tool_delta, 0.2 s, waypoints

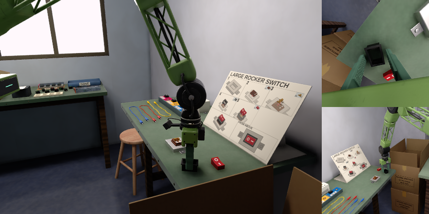R 88 400 640, 0 100 0, 18 0 98, 54. Base. Camera 422, -1 30 96, 100 2 0

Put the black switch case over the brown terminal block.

R500500500500500500460 B500500500
